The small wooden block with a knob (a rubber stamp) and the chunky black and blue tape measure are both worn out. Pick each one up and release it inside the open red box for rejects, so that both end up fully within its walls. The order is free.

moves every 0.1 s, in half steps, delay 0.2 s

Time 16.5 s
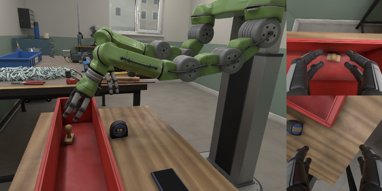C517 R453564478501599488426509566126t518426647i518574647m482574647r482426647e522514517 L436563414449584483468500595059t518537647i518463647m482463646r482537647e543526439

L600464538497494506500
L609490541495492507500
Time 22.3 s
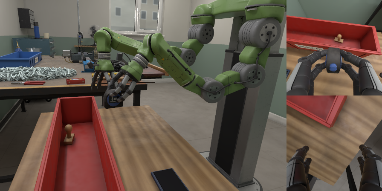C517 R453564478501599488426509566126t518426647i518574647m482574647r482426647e522514517 L470550421442576471455500589025t518519646i518478646m482478646r482519646e569547446

L431492417505498493500
L432498418505498490500
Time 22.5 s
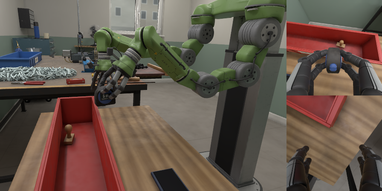C517 R453564478501599488426509566126t518426647i518574647m482574647r482426647e522514517 L462548412445579472454500589025t518519646i518478646m482478646r482519646e561541442

L435496424505498490500
L444496434505498490500
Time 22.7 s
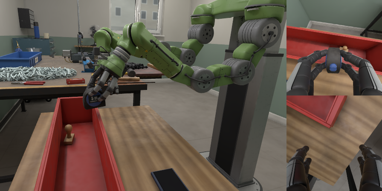C517 R453564478501599488426509566126t518426647i518574647m482574647r482426647e522514517 L456548405448581472454500589025t518519646i518478646m482478646r482519646e557537439

L455496446506498492500
L469496463505498493500
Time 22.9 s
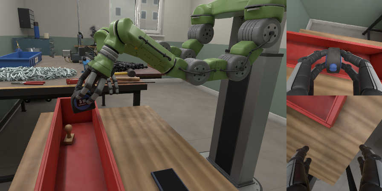C517 R453564478501599488426509566126t518426647i518574647m482574647r482426647e522514517 L448548396453584474453501588025t518519646i518478646m482478646r482519646e547524432

L482496478
L493498493500500500500
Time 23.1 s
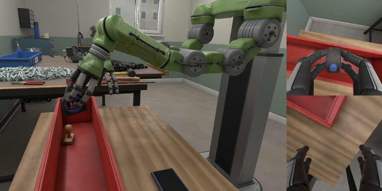C517 R453564478501599488426509566126t518426647i518574647m482574647r482426647e522514517 L444548392455586475452500588025t518519646i518478646m482478646r482519646e544520430

hold
hold
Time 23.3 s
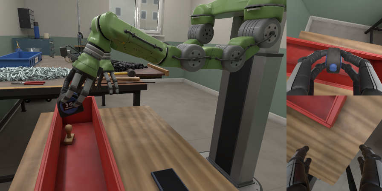C517 R453564478501599488426509566126t518426647i518574647m482574647r482426647e522514518 L443548390457587476452501588025t518519646i518478646m482478646r482519646e541515428

hold
hold
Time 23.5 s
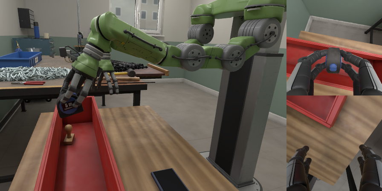C517 R453564478501599488426509566126t518426647i518574647m482574647r482426647e522514518 L443548390456587476452500588025t518519646i518478646m482478646r482519646e541515428

hold
L503498503
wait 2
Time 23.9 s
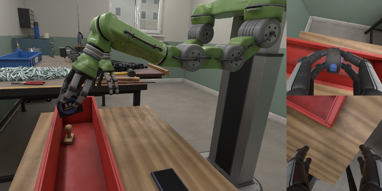C517 R453564478501599488426509566126t518426647i518574647m482574647r482426647e522514518 L443548390456587476452500588025t518519646i518478646m482478646r482519646e541515428

hold
L504512502
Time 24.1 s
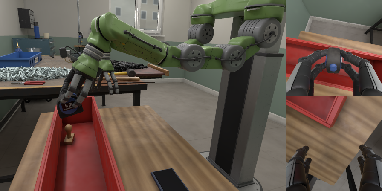C517 R453564478501599488426509566126t518426647i518574647m482574647r482426647e522514518 L443549390456587475452500588025t518519646i518478646m482478646r482519646e541515428

L504530502
L504554502
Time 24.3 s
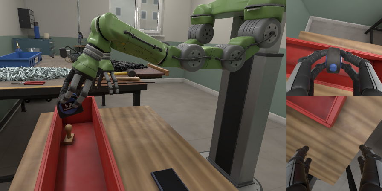C517 R453564478501599488426509566126t518426647i518574647m482574647r482426647e522514518 L443550390456586475452500588025t518519646i518478646m482478646r482519646e542516428

L504570502
L504582502
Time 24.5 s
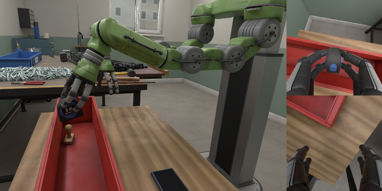C517 R453564478501599488426509566126t518426647i518574647m482574647r482426647e522514518 L443553390456586475452500588025t518519646i518478646m482478646r482519646e542517428

L504580502
L504574502
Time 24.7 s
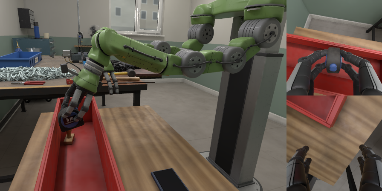C517 R453564478501599488426509566126t518426647i518574647m482574647r482426647e522514518 L443565390456587476452501588025t518519646i518478646m482478646r482519646e543523429

L504564502
L504552502
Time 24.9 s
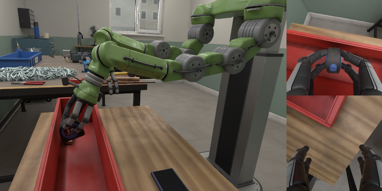C517 R453564478501599488426509566126t518426647i518574647m482574647r482426647e522514518 L443573390456587476452500588025t518519646i518478646m482478646r482519646e544526429

L504540502
L503526503
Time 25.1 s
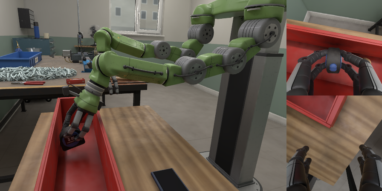C517 R453564478501599488426509566126t518426647i518574647m482574647r482426647e522514518 L443579390456587475452501588025t518519646i518478646m482478646r482519646e544527429

L504516502
L504506502
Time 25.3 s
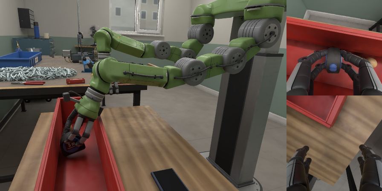C517 R453564478501599488426509566126t518426647i518574647m482574647r482426647e522514518 L443584390456587475452501588025t518519646i518478646m482478646r482519646e544528429

hold
hold
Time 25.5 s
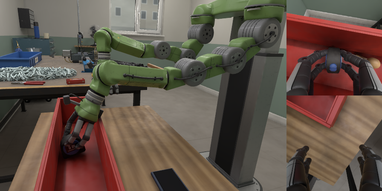C517 R453564478501599488426509566126t518426647i518574647m482574647r482426647e522514518 L443585390456587475452500588025t518519646i518478646m482478646r482519646e544529429

Lt500478490i500533485m500534484r500467483
Lt500492497i500512496m500513496r500488496
Lt500501500i500500501m500500501r500501500
L501498501t500501500i500499500m500499500
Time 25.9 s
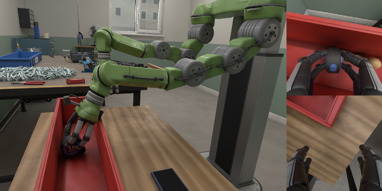C517 R453564478501599488426509566126t518426647i518574647m482574647r482426647e522514518 L443585390456586475452500588025t518519646i518478646m482478646r482519646e545529429

Lt500501500i500499500m500499500r500501500
Lt500501499i500498499m500498499r500501499
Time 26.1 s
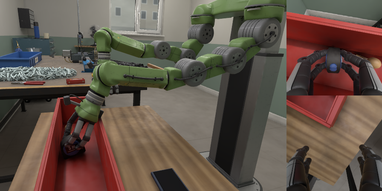C517 R453564478501599488426509566126t518426647i518574647m482574647r482426647e522514518 L443585390456586475452500588028t518521646i518477646m482477646r482521646e545529429

Lt500505500i500495500m500495500r500506500
Lt500508500i500494500m500494500r500508500
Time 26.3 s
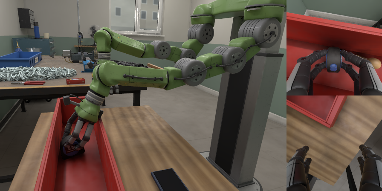C517 R453564478501599488426509566126t518426647i518574647m482574647r482426647e522514517 L443585390456586475452501588031t518522646i518475647m482475647r482522647e544528429

Lt500506501i500496500m500496500
L504498502
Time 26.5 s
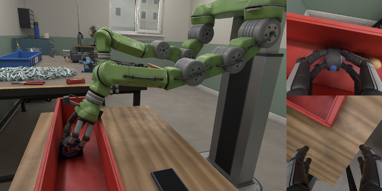C517 R453564478501599488426509566126t518426647i518574647m482574647r482426647e522514517 L443585390456586475452500588036t518525646i518473646m482473646r482525646e544528429

L504496502t500503500i500497500m500498500r500504500
L506480503t500506500i500494500m500494500r500507500
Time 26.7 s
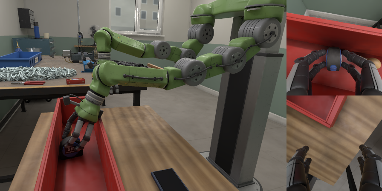C517 R453564478501599488426509566126t518426647i518574647m482574647r482426647e522514517 L443585390456586475452500588042t518529646i518470646m482470646r482528646e544528429

L508462503t500506500r500506500
L513440505
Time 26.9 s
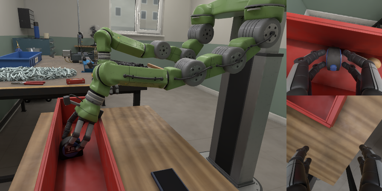C517 R453564478501599488426509566126t518426647i518574647m482574647r482426647e522514517 L443585390456586475452500588044t518530646i518470646m482470646r482530646e544529429

L515422505
L520404506
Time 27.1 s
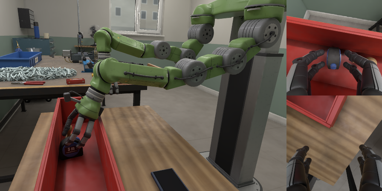C517 R453564478501599488426509566126t518426647i518574647m482574647r482426647e522514517 L443581390456586475452500588053t518534646i518466646m482466646r482535646e545529429

L528394510t500503500i500497500m500497500r500503500
L545396516499500501500t500508500i500491500m500491500r500508500
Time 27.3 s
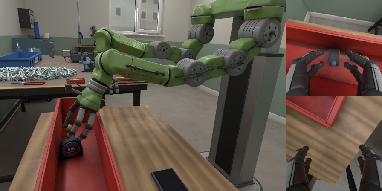C517 R453564478501599488426509566126t518426647i518574647m482574647r482426647e522514517 L445570391456586475452500588055t518536646i518465646m482464646r482536646e546528430

L566408524498500504500t500513500i500486500m500486500r500514500
L584434529497500506500t500511500i500488500
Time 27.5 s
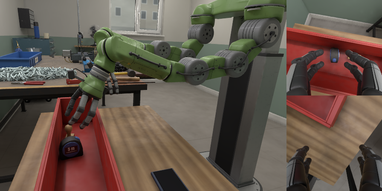C517 R453564478501599488426509566126t518426647i518574647m482574647r482426647e522514517 L448559392455586475452500588058t518537646i518463646m482463646r482537646e548528430

L591456530494500508500t500507500
L581472529495500507500
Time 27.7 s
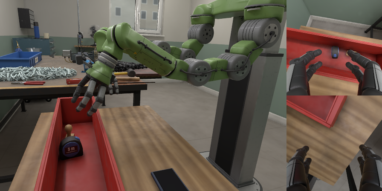C517 R453564478501599488426509566126t518426647i518574647m482574647r482426647e522514517 L454552394454585475452500588071t518544647i518457646m482456647r482543647e551530431

L567480525497500506500
L548486516498498504500
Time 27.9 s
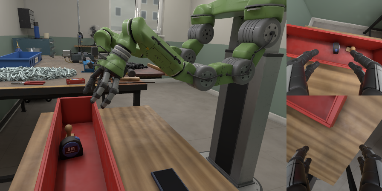C517 R454564478501599488426509566126t518426647i518574647m482574647r482426647e522514517 L466546398449582473452500588084t518550647i518450646m482450646r482550646e561537435

L531492510499498501500
L517496506
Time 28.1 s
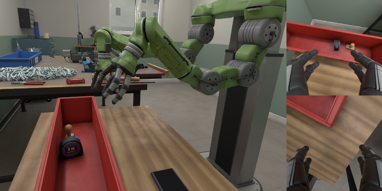C517 R454564478501599488426509566126t518426647i518574647m482574647r482426647e522514517 L472544400447580472452500588085t518550647i518450646m482450646r482550646e565540436

hold
hold
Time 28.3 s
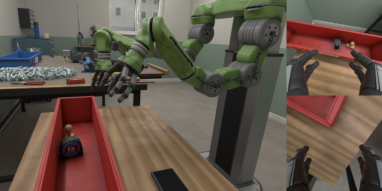C517 R453564478501599488426509566126t518426647i518574647m482574647r482426647e522514517 L475543401447580471452500588085t518550647i518450646m482450646r482550646e566541437

hold
hold
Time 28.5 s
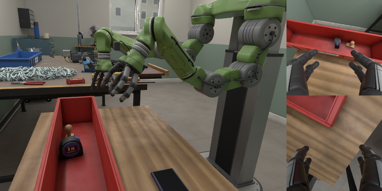C517 R453564478501599488426509566126t518426647i518574647m482574647r482426647e522514517 L475543401447580471452500588085t518550647i518450646m482450646r482550646e566541437

hold
hold
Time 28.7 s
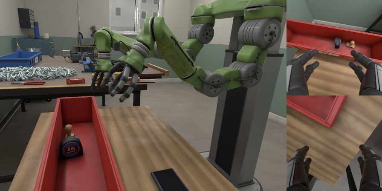C517 R453564478501599488426509566126t518426647i518574647m482574647r482426647e522514517 L475543401447580471452500588085t518550647i518450646m482450646r482550646e566541437

hold
hold
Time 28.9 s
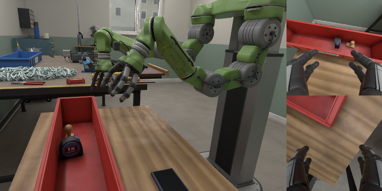C517 R453564478501599488426509566126t518426647i518574647m482574647r482426647e522514517 L475543401447580471452500588085t518550647i518450646m482450646r482550646e566541437

hold
hold
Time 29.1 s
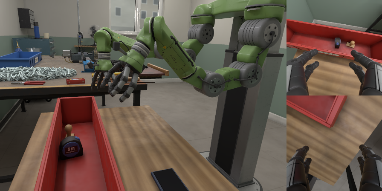C517 R453564478501599488426509566126t518426647i518574647m482574647r482426647e522514517 L475543401447580471452500588085t518550647i518450646m482450646r482550646e566541437

hold
hold
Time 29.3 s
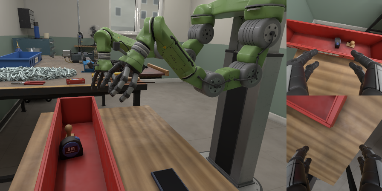C517 R453564478501599488426509566126t518426647i518574647m482574647r482426647e522514517 L475543401447580471452500588085t518550647i518450646m482450646r482550646e566541437

done
